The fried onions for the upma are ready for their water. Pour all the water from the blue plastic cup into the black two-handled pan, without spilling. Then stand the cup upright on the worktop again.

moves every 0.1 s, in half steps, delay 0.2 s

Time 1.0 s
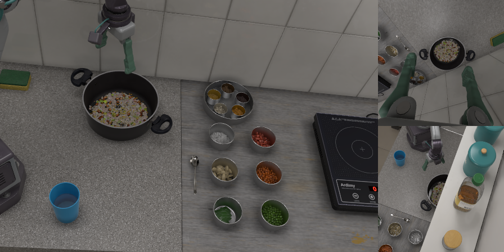C552 R484691443501600499428501570100

hold
R501506497498500501500
R502518495495500503500
R503538487488500506500
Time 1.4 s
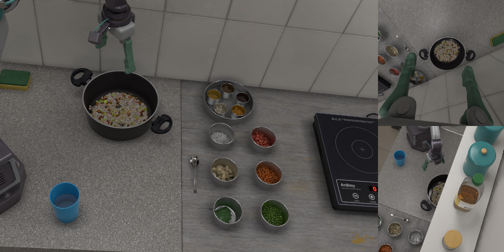C552 R484691443501600499428501570100

R502556479480500513500
R502578468471498517500
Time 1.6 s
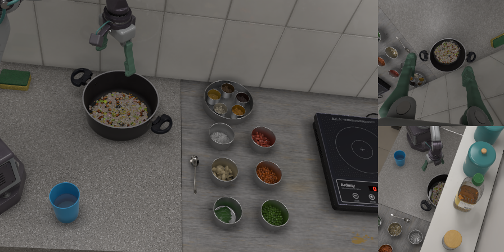C552 R484694443499600497428502570100

R498598456464496521500
R491608446457494522500
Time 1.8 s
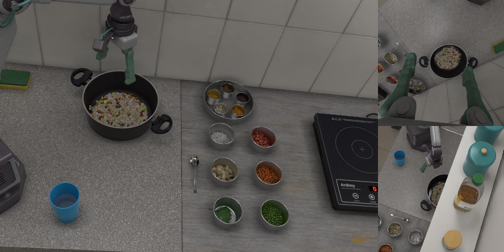C552 R484701440494599488428504569100

R482608438455492523500
R474604432455488525500
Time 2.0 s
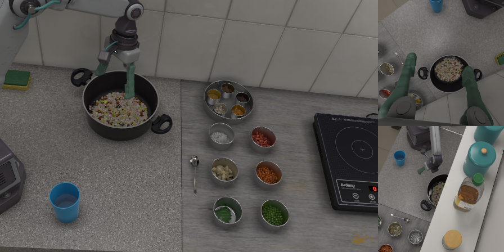C552 R484712435486595474426508567100

R470600428456484527500
R466594425456482527500
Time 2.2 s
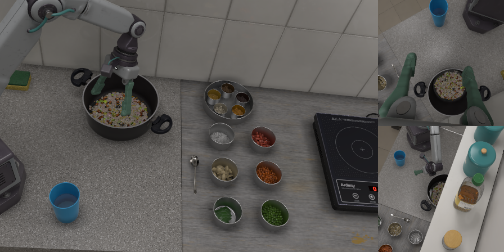C552 R482724428479588457423512563100

R460590422458478528500
R456588423461476529500
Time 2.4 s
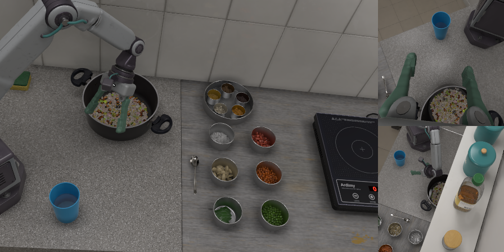C552 R478734420473577442418513556100

R456584426464476530500
R457574434469478527500
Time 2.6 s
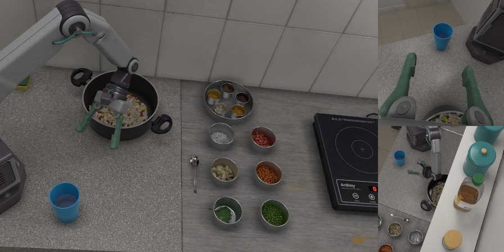C552 R475742414471567432414513549100

R463558445477480521500
R474542462485484514500
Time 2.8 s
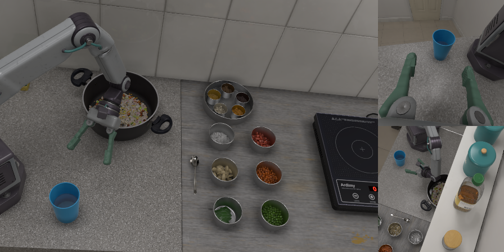C552 R469753404471550418407507537100

R483528475492490511500
R491516487496496506500
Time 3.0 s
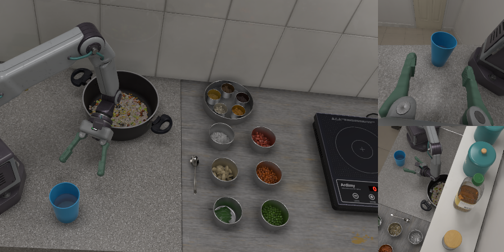C552 R465759398474542413405503530100

hold
hold
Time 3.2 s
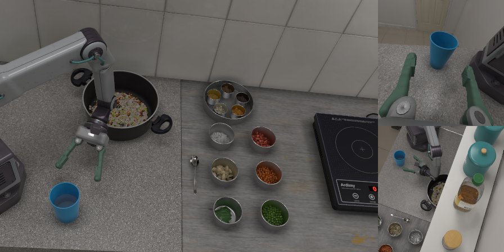C552 R464761396475538411404500527100

R501498502500500500500
hold
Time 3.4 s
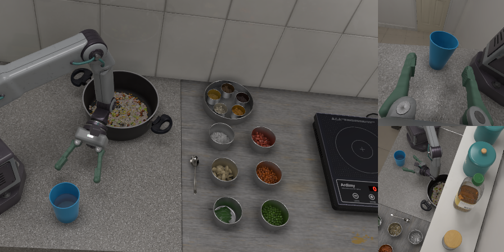C552 R464762396475538411404500527100

R499500498
R498504492
R495508482
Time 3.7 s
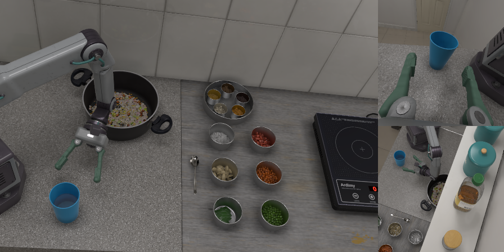C552 R464762396475538411404500527100

R492514466
R490520454
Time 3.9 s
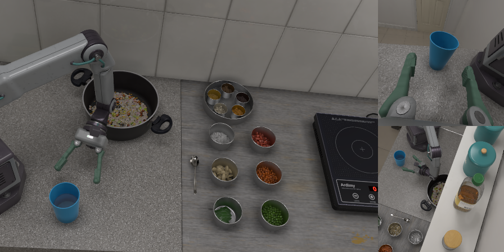C552 R464762395475538411404500527100

R486524446
R485524445
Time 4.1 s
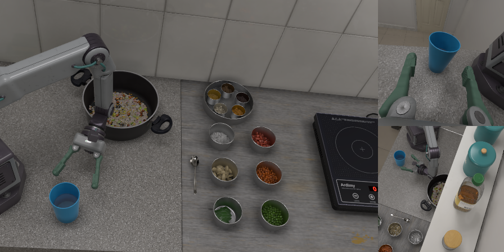C552 R463764391475538411404500527100

R486522451
R489520456
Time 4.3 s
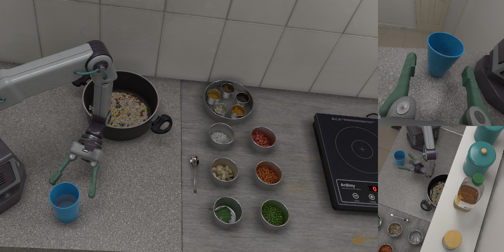C552 R461767385475538411404500527100

R491516464
R494512474
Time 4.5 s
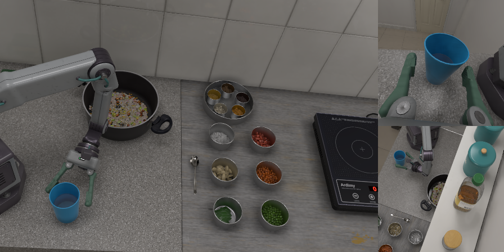C552 R460769380475538411404500527100

R495508482
R497506490
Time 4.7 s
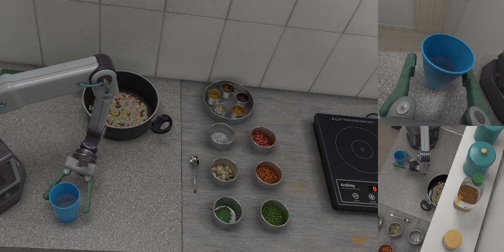C552 R459770377475538411404500527100

hold
R500500500
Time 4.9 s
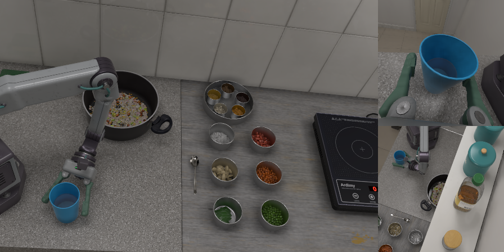C552 R458771374475538411404500527100

R500500500500500500469
hold
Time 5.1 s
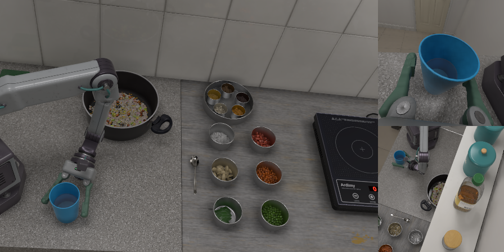C552 R458772374475538411404500527100

hold
hold
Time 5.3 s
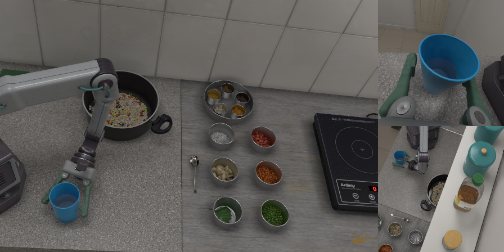C552 R458772374475538411404500527099

hold
hold
